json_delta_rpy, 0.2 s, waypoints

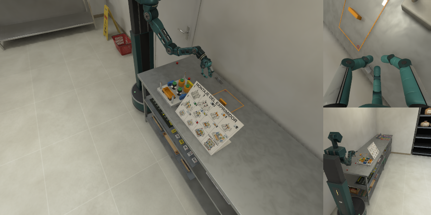R 728 196 110, 50 13 -85, -86 -4 -51, 23, tips 0 -20 152, 17 10 153, -18 10 152. Base. Camera 1376 -753 1005, -50 36 -79, 54 84 3

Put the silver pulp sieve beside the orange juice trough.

{"arm": {"position": {"x": 7.7, "y": 53.0, "z": -4.4}, "rotation": {"roll": -1.0, "pitch": -4.7, "yaw": 3.5}, "thumb": {"thumb_x": 0.0, "thumb_y": -0.1, "thumb_z": 0.2}, "index": {"index_x": 0.2, "index_y": -0.3, "index_z": 0.1}, "middle": {"middle_x": 0.5, "middle_y": -0.8, "middle_z": -0.4}}, "base": {"forward": 0.1, "left": 0.0, "turn_left": 0.0}}
